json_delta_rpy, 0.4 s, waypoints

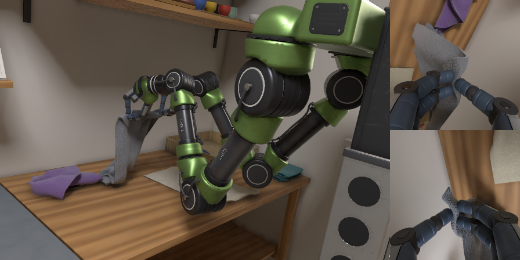R 668 -34 278, 62 1 -79, -78 12 -61, 2, tips 0 -10 144, 12 10 145, -12 8 144. L 645 140 278, 61 1 -79, 74 34 57, 0, tips 0 8 143, 12 -9 145, -12 -9 145. Base. Camera -288 884 533, 63 -74 -23, -73 -67 13

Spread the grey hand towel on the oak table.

{"right": {"position": {"x": -4.7, "y": 0.7, "z": 56.1}, "rotation": {"roll": 0.6, "pitch": -8.9, "yaw": -0.8}, "grip": 0.00, "thumb": {"thumb_x": 0.0, "thumb_y": 15.8, "thumb_z": -7.8}, "index": {"index_x": 0.0, "index_y": -12.1, "index_z": -5.0}, "middle": {"middle_x": 0.0, "middle_y": -10.2, "middle_z": -4.5}}, "left": {"position": {"x": 17.2, "y": 3.7, "z": 55.9}, "rotation": {"roll": 3.0, "pitch": -8.9, "yaw": -3.2}, "thumb": {"thumb_x": 0.0, "thumb_y": -15.3, "thumb_z": -8.2}, "index": {"index_x": 0.0, "index_y": 12.0, "index_z": -5.0}, "middle": {"middle_x": 0.0, "middle_y": 12.1, "middle_z": -5.1}}}
